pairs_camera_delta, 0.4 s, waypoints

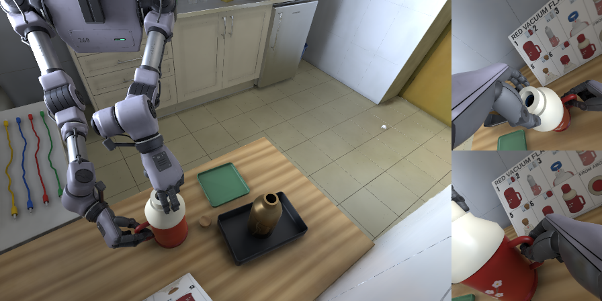R -230 239 694, 87 21 45, 16 74 -65, 0, tips 15 46 123, 21 53 126, 5 43 123, -12 43 56, -28 41 51. L -165 119 623, -8 66 74, -59 -64 50, 69, tips 15 -5 125, 24 -89 126, 5 -89 126, -11 -40 66, -27 -37 59. Base. Camera 776, 7 -67 -74

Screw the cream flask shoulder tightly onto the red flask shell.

R: position x=+0 y=+0 z=+0 thumb thumb_x=+3 thumb_y=+24 thumb_z=-12 index index_x=-1 index_y=-18 index_z=-8 middle middle_x=+0 middle_y=-9 middle_z=-7 ring ring_x=+0 ring_y=+0 ring_z=+0 little little_x=+0 little_y=+0 little_z=+0 | L: position x=-1 y=+0 z=+0 rotation rx=+3.0 ry=-29.2 rz=-33.2 grip=+1 thumb thumb_x=+0 thumb_y=+0 thumb_z=+0 index index_x=+0 index_y=+0 index_z=+0 middle middle_x=+0 middle_y=+1 middle_z=+0 ring ring_x=+0 ring_y=+0 ring_z=+0 little little_x=+0 little_y=+0 little_z=+0
